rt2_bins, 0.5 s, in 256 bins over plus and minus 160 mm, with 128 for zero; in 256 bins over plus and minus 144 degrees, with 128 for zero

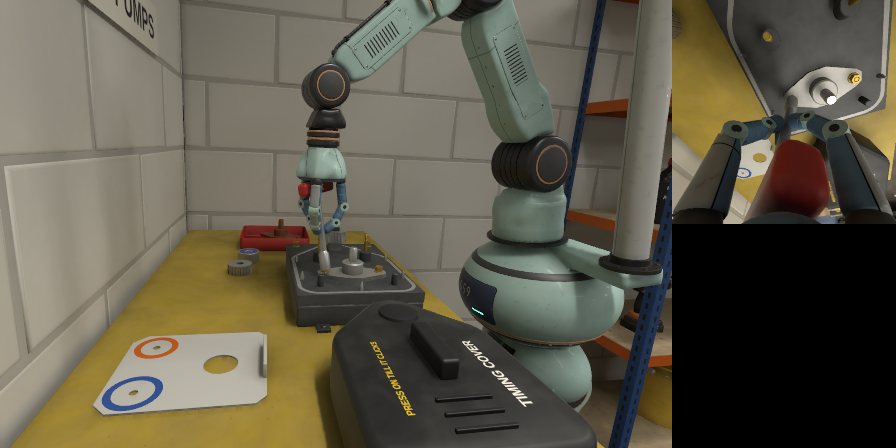R 448 55 1006, 0 0 -100, -64 77 0, 5, tips 0 -8 145, 11 6 145, -10 4 145. Base. Camera 547 748 1161, -18 -96 -21, -98 17 5

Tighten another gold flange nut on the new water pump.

0 119 131 127 128 128 73 244 128 128 128 128 128 128 128 128 128 128 128 128
